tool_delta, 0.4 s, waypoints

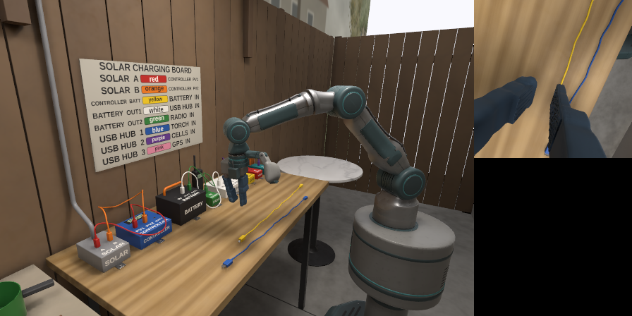R 17 393 858, 8 100 5, 87 -4 -50, 22. Base. Camera 513, 0 27 96, 100 0 0

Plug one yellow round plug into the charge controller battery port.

R485507500476487505501 B500500500
